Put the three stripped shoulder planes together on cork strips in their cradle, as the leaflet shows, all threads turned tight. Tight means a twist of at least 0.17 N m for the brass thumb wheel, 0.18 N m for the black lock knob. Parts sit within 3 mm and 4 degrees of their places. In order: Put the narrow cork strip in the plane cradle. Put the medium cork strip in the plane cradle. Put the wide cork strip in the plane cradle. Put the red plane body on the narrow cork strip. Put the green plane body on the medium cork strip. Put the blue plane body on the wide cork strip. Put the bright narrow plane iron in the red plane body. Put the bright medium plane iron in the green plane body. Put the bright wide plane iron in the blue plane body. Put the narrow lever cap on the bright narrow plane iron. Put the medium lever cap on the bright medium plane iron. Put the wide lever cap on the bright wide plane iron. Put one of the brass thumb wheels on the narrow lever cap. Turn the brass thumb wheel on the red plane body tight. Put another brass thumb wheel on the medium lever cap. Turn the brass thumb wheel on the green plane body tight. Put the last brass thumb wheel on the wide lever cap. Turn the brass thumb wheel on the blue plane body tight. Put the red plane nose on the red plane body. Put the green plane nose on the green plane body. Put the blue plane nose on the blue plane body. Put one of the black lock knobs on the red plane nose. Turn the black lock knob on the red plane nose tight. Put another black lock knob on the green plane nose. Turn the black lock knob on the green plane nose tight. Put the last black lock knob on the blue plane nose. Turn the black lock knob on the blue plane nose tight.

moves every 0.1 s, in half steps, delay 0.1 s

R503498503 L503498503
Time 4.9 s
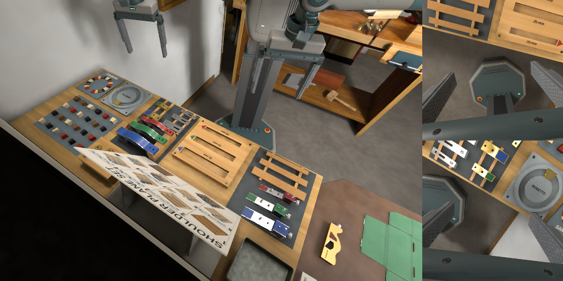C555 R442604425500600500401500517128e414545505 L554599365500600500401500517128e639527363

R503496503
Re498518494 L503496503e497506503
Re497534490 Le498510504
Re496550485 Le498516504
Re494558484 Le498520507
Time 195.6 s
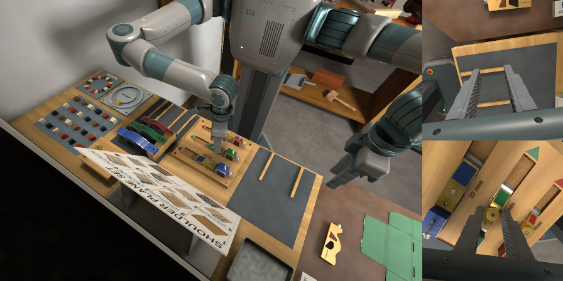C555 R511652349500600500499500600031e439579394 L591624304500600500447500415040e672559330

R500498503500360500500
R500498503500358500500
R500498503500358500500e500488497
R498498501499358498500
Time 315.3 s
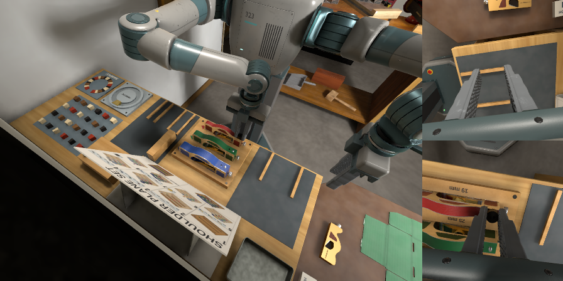C555 R533645356500600501580501440019e454568385 L591624304500600500447500415040e672560330

R500498500498642501500
R500498500498634501500e500490500
R498498501500596500500
hold
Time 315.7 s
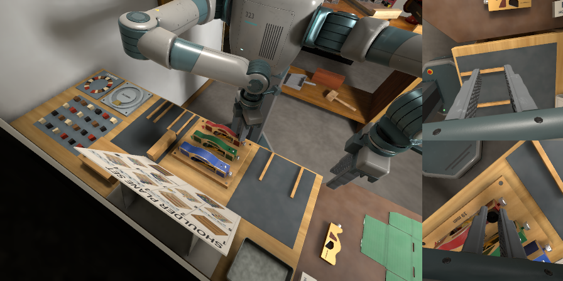C555 R533645356500600500511501401019e454567385 L591624304500600500447500415040e672560330

hold
R500498503497504500500
hold
hold
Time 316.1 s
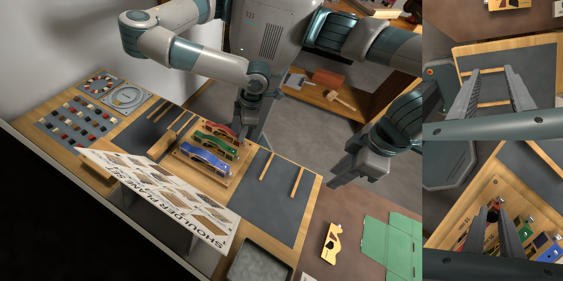C555 R533645356500600500497500400019e454566385 L591624304500600500447500415040e672560330

R498498501500500500500
hold
hold
R498498501500500500510
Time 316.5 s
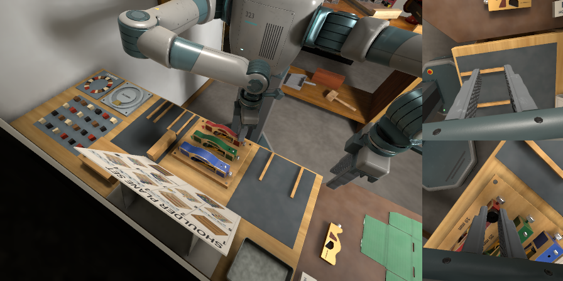C555 R533645356500600500497500400019e454566385 L591624304500600500447500415040e672560330

hold
R500498503500492500500
R501498504497452500500
R501498504497406500500
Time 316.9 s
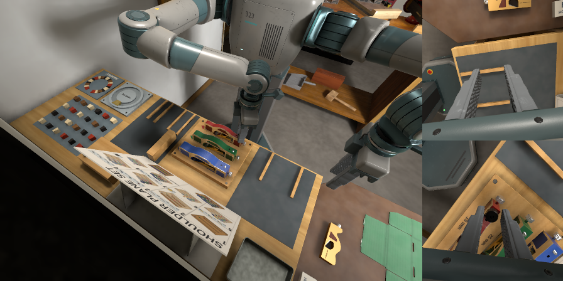C555 R533645356500600501500501400029e454566385 L591624304500600500447500415040e672560330

R498498504500374500500
R498498504500360500500
R500498503500358500500
R500498503500356500500
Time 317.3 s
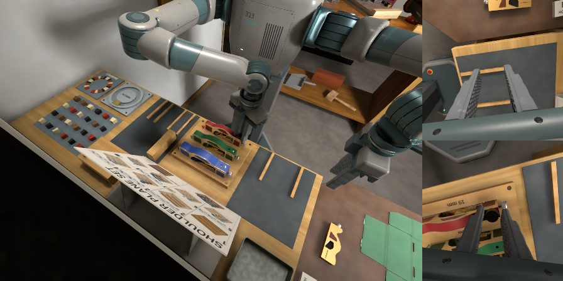C555 R533645356500600500566500425029e453567385 L591624304500600500447500415040e672560330

R500498503500356500500
R500498503500356500500
R500500503499356498500e500504500
R500500503499356498500
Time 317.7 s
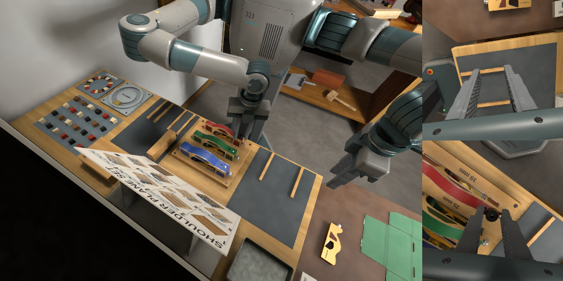C555 R533645356500600500600500501029e454568385 L591624304500600500447500415040e672560330

R500498503499356498500
R500498503500356500500
R500498503500356500500
R498498501500356500500
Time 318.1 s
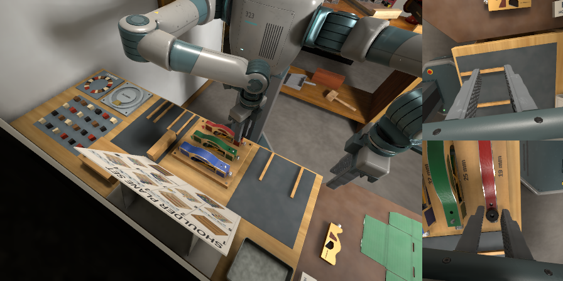C555 R533645356500600500565500576029e453569385 L591624304500600500447500415040e672560330

R498498501500358500500
R498498501499358498500
R500498503499356498500
R498498504500356500500
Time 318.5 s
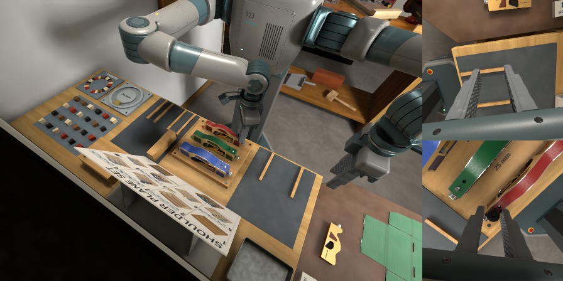C555 R533645356500600500485500599029e453570385 L591624304500600500447500415040e672560330

R498498504498356501500e500496500
R500498503498356501500
R500498503500356500500
R500498503500364500500
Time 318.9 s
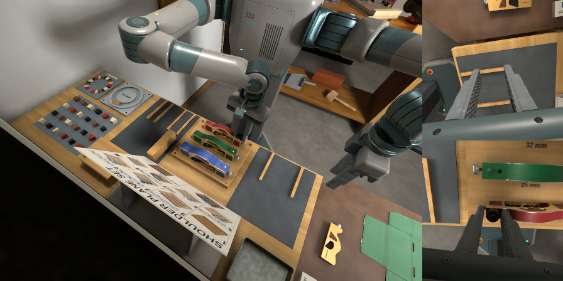C555 R533645356500600500415500553029e453570385 L591624304500600500447500415040e672560330

R500498503500404500500
R500498503500450500500
hold
hold
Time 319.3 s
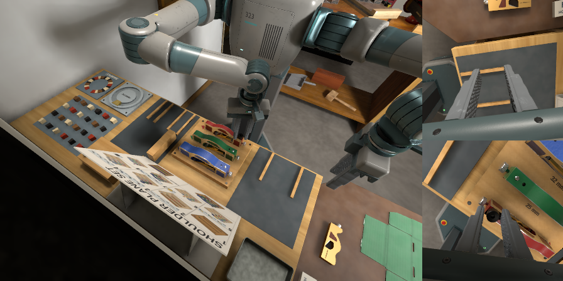C555 R533645356500600500400500503029e453570385 L591624304500600500447500415040e672560330

hold
R500500503500500500471
hold
hold
hold
